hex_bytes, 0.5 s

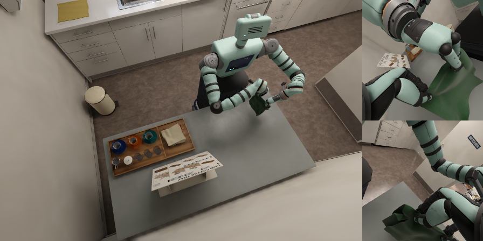R 558 1034 645, 0 100 0, 95 0 32, 0, tips 12 27 105, 17 39 104, 5 41 106. L 586 1034 560, -1 100 0, 95 0 32, 0, tips 15 -28 105, 18 -39 105, 4 -37 105. Base. Camera 2066, -2 92 40, 100 2 0

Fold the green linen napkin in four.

7FF7E97FB8008047FAFFF8008008008008008008008008008007EC7FF800800800FFF80080080080080080080080080080048A7FB
